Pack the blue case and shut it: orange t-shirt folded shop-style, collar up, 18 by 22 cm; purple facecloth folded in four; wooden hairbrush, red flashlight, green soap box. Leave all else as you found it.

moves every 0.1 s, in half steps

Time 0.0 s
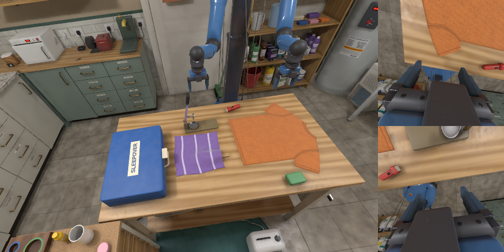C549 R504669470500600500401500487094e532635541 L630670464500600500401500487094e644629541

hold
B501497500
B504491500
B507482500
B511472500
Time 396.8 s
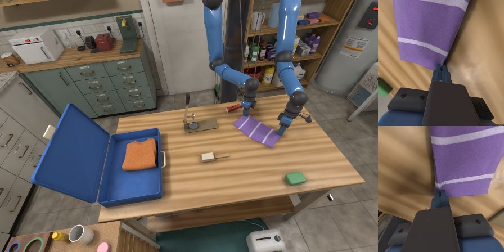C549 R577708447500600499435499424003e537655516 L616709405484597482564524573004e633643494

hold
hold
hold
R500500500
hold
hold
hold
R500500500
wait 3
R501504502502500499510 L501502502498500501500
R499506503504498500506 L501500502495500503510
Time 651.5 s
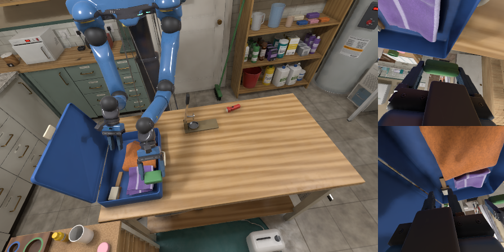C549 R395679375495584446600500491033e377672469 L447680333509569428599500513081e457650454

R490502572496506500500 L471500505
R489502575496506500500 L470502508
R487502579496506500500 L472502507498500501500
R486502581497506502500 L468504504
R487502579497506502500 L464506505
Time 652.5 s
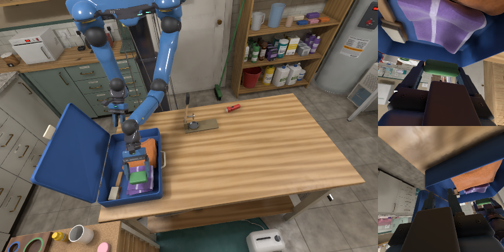C549 R387681414488581442598500480033e367683502 L429684336509568427599500513081e448648454

R471512537503506501500 L481516504
R459518530504506500500 L486522503
R450524526504506500500 L490530503
R446526522506506499500 L494534501
R447524516506506499500 L495534503
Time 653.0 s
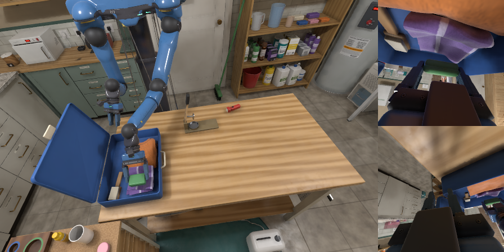C549 R375686421486583447597500475033e362683514 L426692336509568427599500513081e447648454

R466514510 L497522502
hold
R500500500
hold
hold
hold
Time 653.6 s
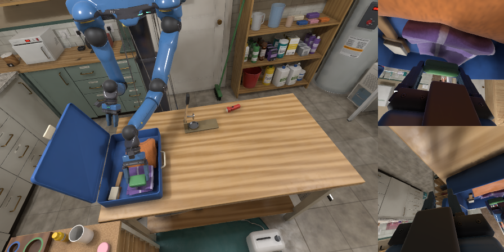C549 R372688422485584447597500474033e361683517 L425694336509568427599501513081e446647454

L503498501
hold
L502500499
hold
L500498500
hold
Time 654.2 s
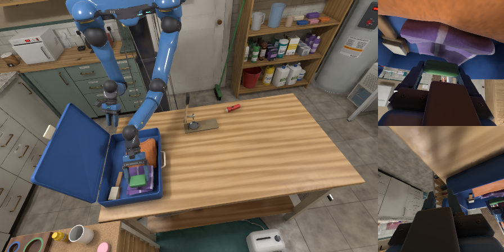C549 R372688422485584447597501474033e361683516 L426694336509568427599501513081e447647454

L501502502
L501506502
L501510502
L498510501
L498510501
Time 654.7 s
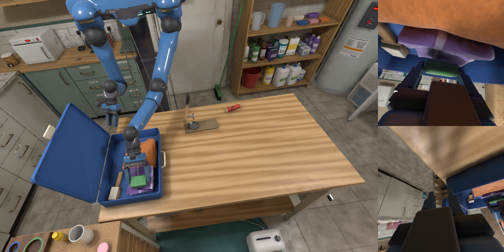C549 R372688422485584447597501474033e361683516 L426697336509568427599500513081e446647454

L498508501
L501510502499500498500
L501510502
L501510502
L498508501
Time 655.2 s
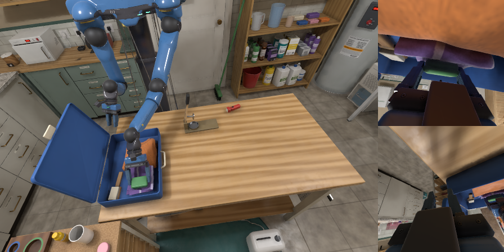C549 R372688422485584447597500474033e361683516 L426700337509568427599500513081e446647454

L498506501
L500506500
L501508502
L501508502
L501508502
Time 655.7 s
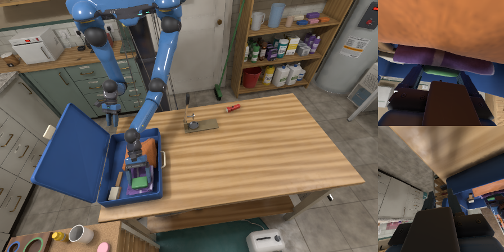C549 R372688422485584447597500474033e361683516 L426701337509568427599500513081e446647454

L500506500502500499500
L500508500
L500510500
L500500500
L502498499
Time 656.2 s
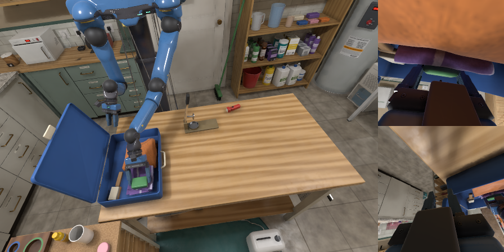C549 R372688422485584447597500474033e361683517 L425701337510568427599499513081e446646453

hold
hold
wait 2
L500502500500500500511
L502504499
hold
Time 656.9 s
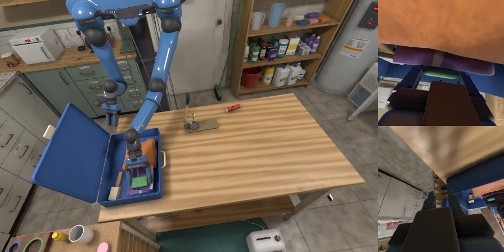C549 R372688422485584447597500474033e361683516 L426702337510568428599499513091e446646453

hold
L500498500
hold
hold
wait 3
L500498500
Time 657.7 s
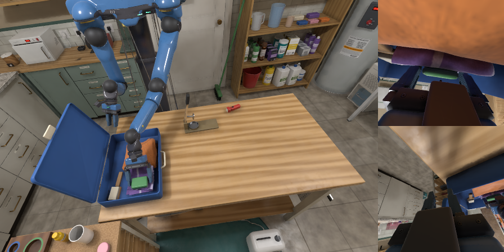C549 R372688422485584447597500474033e361683516 L426702337510568427599499513092e446646453

R500492500e500492500 L500492500e500492500
R500480500e500480500 L500480500e500480500
R500468500e500468500 L500468500e500468500
R501460502e500462500 L500458500e501464502
R501450502e502460495 L501450502e502464503
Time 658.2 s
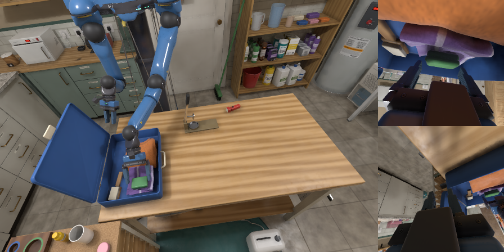C549 R372680422485584447597500474033e361677516 L426694337509568427599499512092e446640453

R500450500e502460495 L501452502e502464503
R500458500e501460497 L500456500e500460500
R500462500e500460500 L500462500e500460500
R500460500e500460500 L498460501e500460500
R498460501e500460500 L498458501e500460500
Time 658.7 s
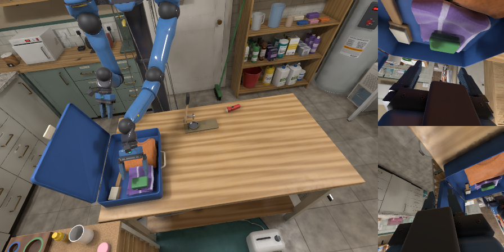C549 R372668422485584447597500474033e362666515 L426682337510568427599499513092e446629454

R499460503e500460500 L500458500e500462500
R501462502e499462503 L500462500e500462500
R500462500e500460500 L500462500e500462500
R500462500e500460500 L500462500e500462500
R500460500e500460500 L500462500e501462502
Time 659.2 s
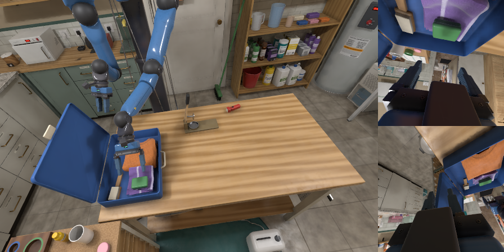C549 R372657422485584447597501474033e362655515 L426671337510568427599499512092e446618454

R500462500e500460500 L501462502e500462500
R500462500e499460503 L501462502e500460500
R500462500e499460503 L500462500e500458500
R501468502e498460505 L500466500e499458498
R501478502e498466508 L500478500e499464498
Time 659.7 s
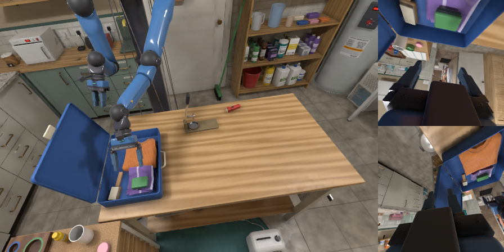C549 R372647422485584447597501474033e361644516 L426661337510568428599499513092e446607454

R500490500e498482505 L500490500e499482498
hold
hold
hold
hold
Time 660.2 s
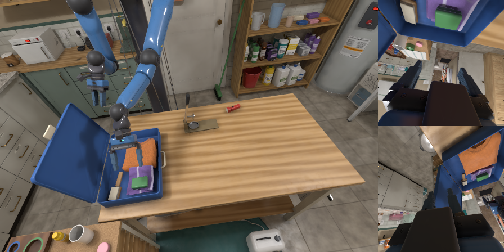C549 R372647422485584447597500474033e361642517 L426661337510568427599499513092e446605453

L497498531503500501497
L496498562
L497500580503500501500
L499498583504500500500
L504500585505498502494
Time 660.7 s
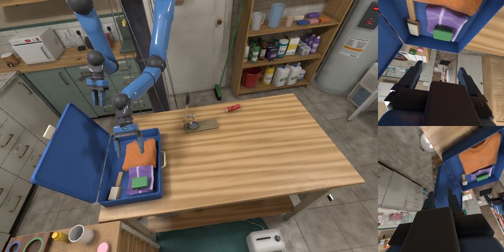C549 R372646422485584447597500474033e361642516 L425660355509571430599500512084e449621468

L507500581505498502491
L508502580507498501500
L510502579507498501496
L513502580504498500500
L514500582504498500497
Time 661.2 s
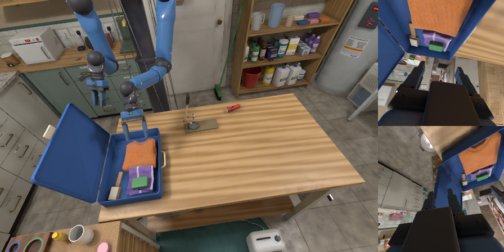C549 R372647422486584447597500474033e361642516 L428661377509574433599500514073e454633486

L517500582507496501500
L519500579507496501497
L518502577507496501500
L520502576507496501497
L523502577508496502500
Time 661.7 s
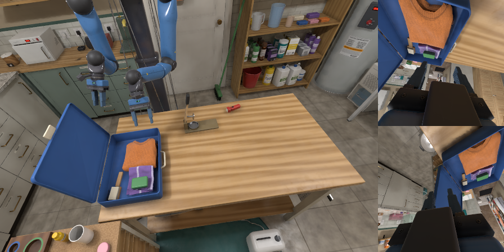C549 R372647422485584447597500474033e361642516 L433661398511578438598500517067e460639501

L524502579508494502496
L526502582507492501500
L530502586510490501495
L537502587510486501500
L542504587510482501497
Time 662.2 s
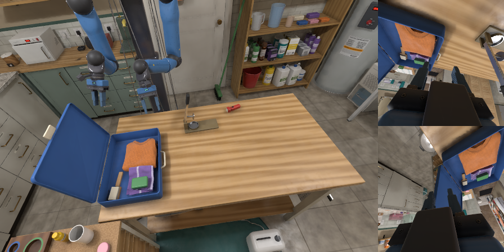C549 R372647422485584447597500474033e361642516 L442661422515583446596500527055e467642517

L546504586510478501500
L549504583509478504497
L551506579509478504500
L555506573508476502500
L557506564508474502500
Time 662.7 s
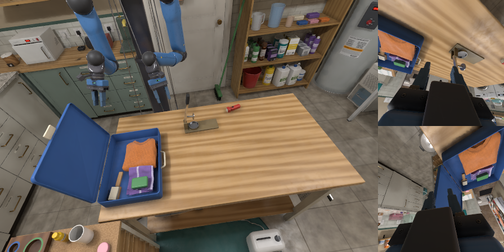C549 R372646422485584447597500474033e361642516 L456662443522587456588501547052e476641533

L559506556509474504497
L562506545506474503500
L564506535506474503500
L567508533506474503500
L572510533504472503500
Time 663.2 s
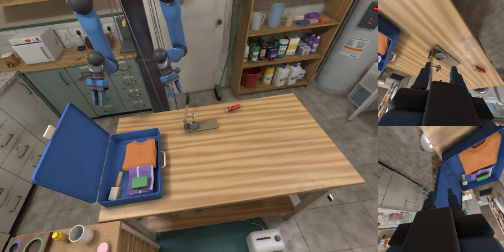C549 R372647422485584447597500474033e361642516 L474665454528591468574501567049e477639544

L575510531504470503500
L578512529505468504500
L580514528504468503500
L583514525504468503500
L583516522504466503500
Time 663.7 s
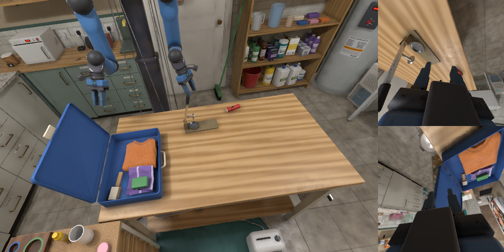C549 R372646422485584447597500474033e361642516 L496668462532593481550501587049e468638549

L584518519503466501500
L585518516501468502500
L586518514501468502500
L584522510502468499500
L584524506502468499500
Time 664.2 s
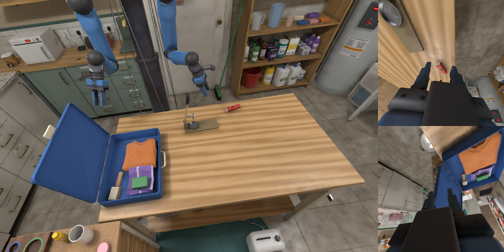C549 R372646422486584447597500474033e361642516 L519674467534594493521500598049e462640540

L584528503500468500500
L585530500500468500500
L586534498501468497500
L587536495501466497500
L587538492500466500500
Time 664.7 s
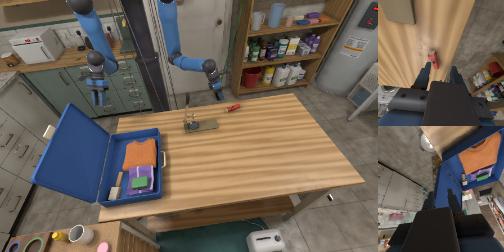C549 R372646422486584447597500474033e361642516 L542684466534594504489500599049e469642525

L588542489500468500500
L589544487500468500500
L588544485499468498500
L562530488499478498500
L526510492
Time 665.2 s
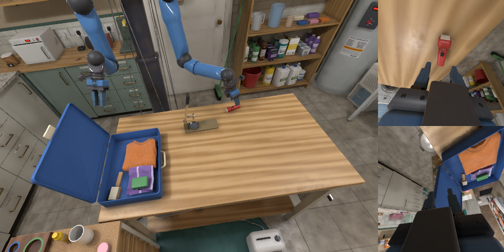C549 R372647422485584447597501474033e361642516 L563694464531594512464500593049e484640510

hold
L499496498501500497500
hold
L499500498500500500497
L500512500
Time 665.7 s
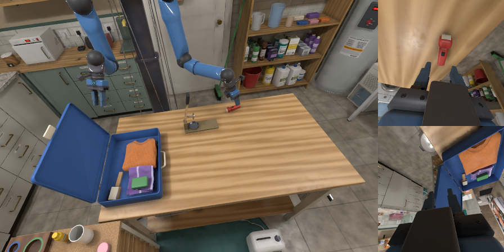C549 R372646422485584447597500474033e361642516 L562694463532594512464500593049e485640510

L498526501
L498530501
L497528502
L497526502
L498524501
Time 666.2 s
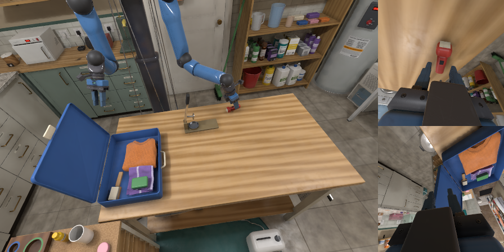C549 R372646422485584447597500474033e361642516 L562702464532594512464500593046e484640510

L500522500
L500522500500500500497
L500520500
L502516499
L501510502
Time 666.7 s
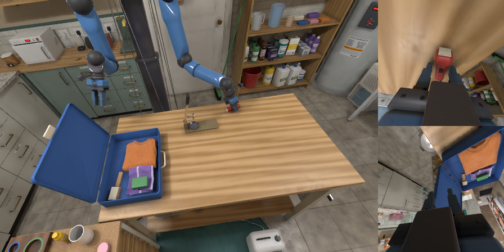C549 R372646422485584447597501474033e361642516 L562708464532594512464500593043e485640510

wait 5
L500500500500500500494
hold
hold
hold
hold
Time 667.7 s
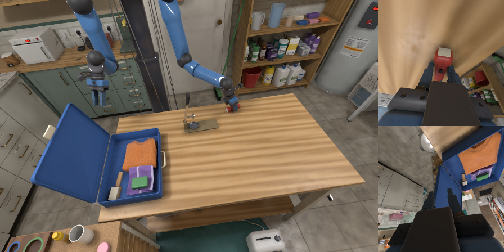C549 R372646422485584447597500474033e361642516 L562708464532594512464500593037e485640510

L500498500500500500495
hold
hold
L500500500500500500494
hold
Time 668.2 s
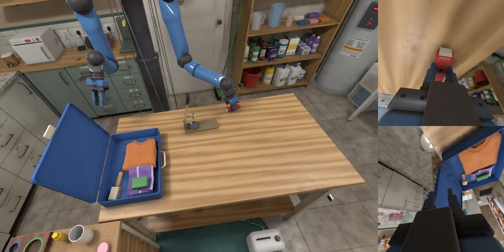C549 R372646422485584447597500474033e361642516 L562708464532594512464500593026e485640510

L500500500500500500496
hold
L500500500500500500494
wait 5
L498478501
L497456502
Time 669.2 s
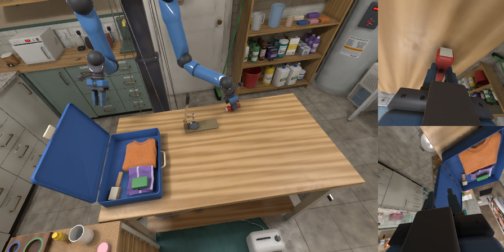C549 R372647422485584447597501474033e361642516 L562706464532594512464500593025e484640510

L492448502
L489448504500502500500
L485450506500504500500
L481450506500506500500
L472452507502510499500
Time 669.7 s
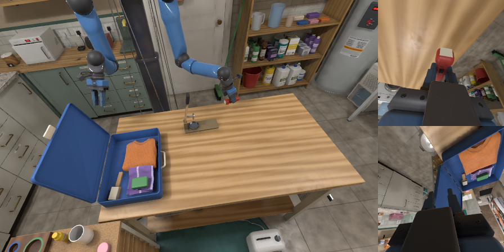C549 R372646422485584447597501474033e361642516 L558690465533594511468501595025e481641513

L465452508502516499500
L457450508501524497500
L449452511501528497500
L442452512501530497500
L442454512501530497500
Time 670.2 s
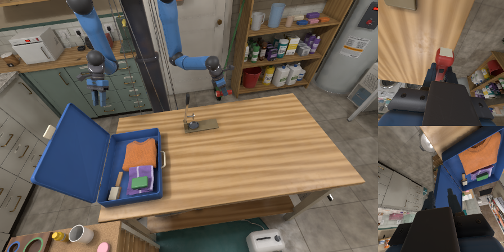C549 R372647422485584447597501474033e361642516 L544677468537593502492500600025e471642522

L464474506500520500500
L489492501
L502500499500500500500
hold
hold
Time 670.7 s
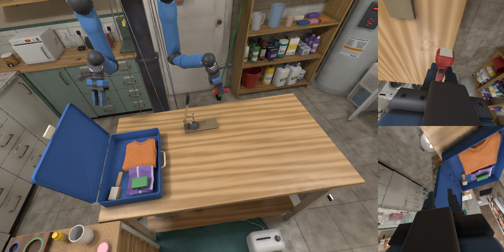C549 R372647422485584447597501474033e361642516 L541675468537593500498500600025e468642526

B500496500
B500492500
B500493500
hold
B500499500
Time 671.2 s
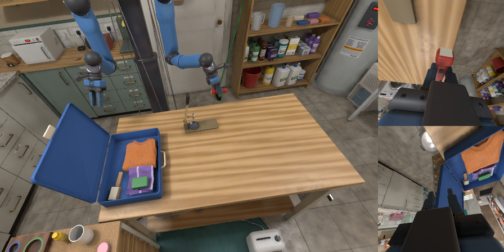C549 R369647422486584447597500474033e359642516 L538674468538593500498500600025e465642525

B500498501
B500498501
B500497500
B500495500
B500494500
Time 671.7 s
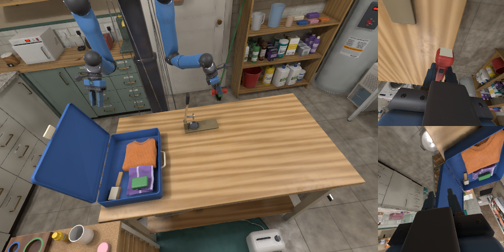C549 R369646422485584447597501474033e357642516 L538675468537593500498500600025e464642525

B500494500
B500493500
B500493500
B500492501
B501491501
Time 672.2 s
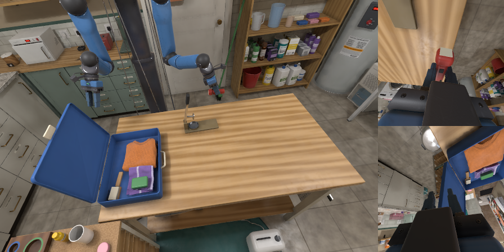C549 R364646421486584447597501474033e353642515 L533675468537593501498500600025e460642525

B501491500
B500491500
B500490500
B500489500
B500490501
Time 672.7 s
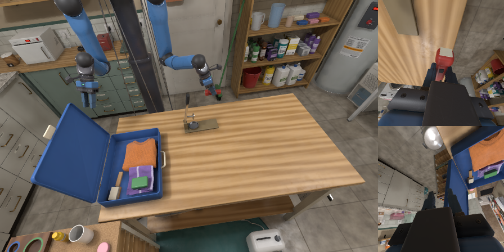C549 R359647420486584447597501474033e348642514 L527675467537593501498500600025e455642524

B500490501
B500489500
B500489500
B500490501
B500490501
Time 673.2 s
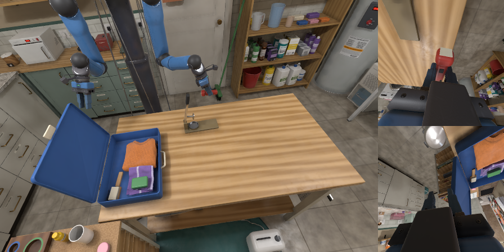C549 R353647419486584447597500475033e342642514 L522675467537593501497500600025e449642523

B500490500
B500491500
B500491500
B501491501
B501492501
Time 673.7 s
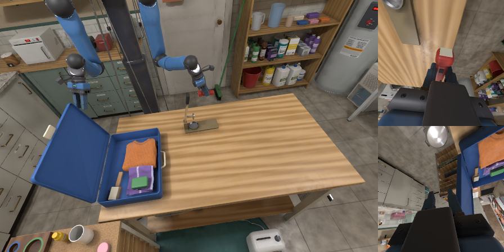C549 R348646418486584447597500475033e337642513 L517675466537593501497500600025e444642523

B500493500
B500493500
B500494500
B500495500
B500496500
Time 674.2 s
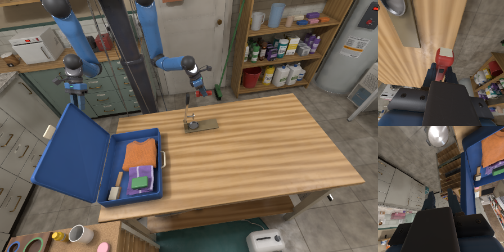C549 R345646418486584447597500475033e334642512 L514675466537593501497500600025e440642522

B500497500
B500498500
B500498500
hold
hold
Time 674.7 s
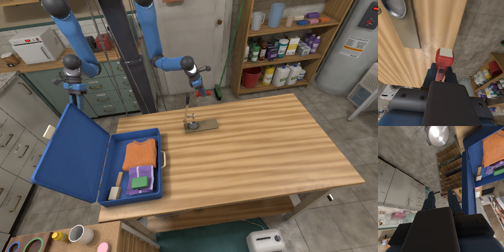C549 R344647418486584447597500475033e332642512 L513675465537593501497500600025e439642522

hold
hold
hold
hold
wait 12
L468496495500512500500
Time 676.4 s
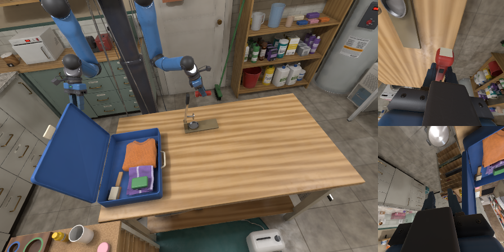C549 R344646418486584447597501475033e333642512 L512675465537593500498500600025e439642522

L435494491499524498500
L422494489499530498500
L420494488500530500500
L421494487500530500500
L424496483500530500500
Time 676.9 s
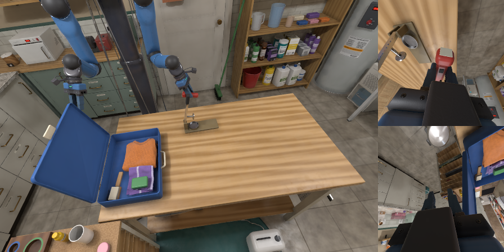C549 R344646418486584447597500475033e332642512 L491673462538592490526500597025e433640535

L423496481500530500500
L423496481500532500500
L422498480500532500500
L419498479498532501500
L418498477499532503500
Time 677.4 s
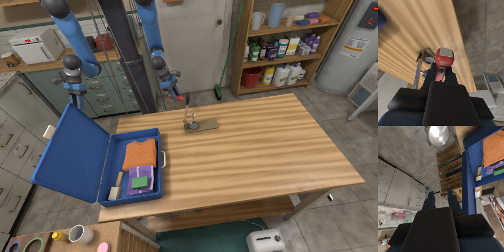C549 R344646418486584447597501475033e333642512 L469672456534592479554500584025e437638545

L420500472501534502500
L418500461499536503500
L417500450499536503500
L416500441499536503500
L417500434497538504500
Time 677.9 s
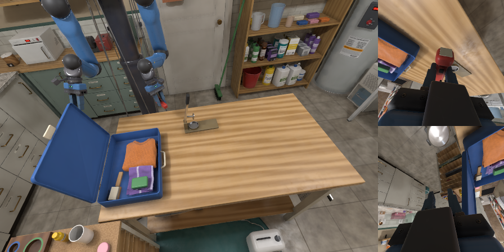C549 R344646418486584447597501475033e333642512 L446672443524592469579501562025e444640539

L420500431497536504500
L422498427498534505500
L425498428497530506500
L429498427497526506500
L433500425498524505500
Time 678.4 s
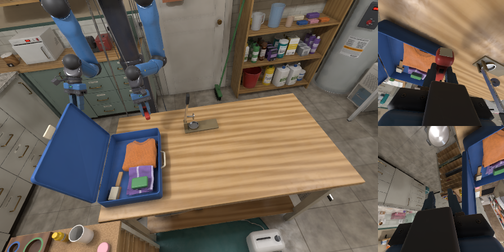C549 R344646418486584447597501475033e333642512 L426672424510592462593505537025e442642521

L436502423498524505500
L440504419498522505500
L442506413499520507500
L445508414500518509500
L447510418500516509500
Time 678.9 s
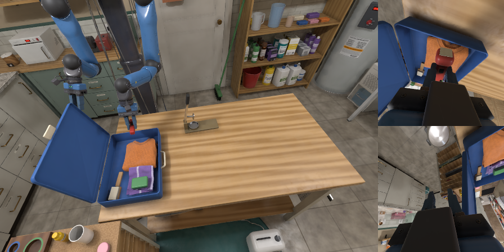C549 R344647418486584447597501475033e333642512 L410675401497592462598511518025e435640500

L451512425501512506500
L454514434501510506500
L458516446499506507500
L461518455499502507500
L464524461499500507500
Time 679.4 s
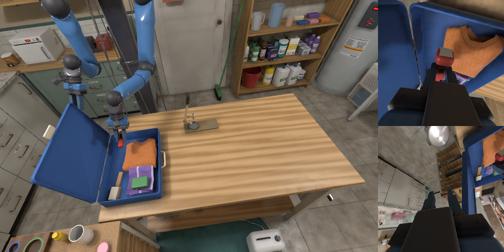C549 R344647418486584447597501475033e333642512 L397680385489592463598517512025e430634483

L467532466501500506500
L470538471500500504500
L473542472498500505500
L474548478499500507500
L479548487
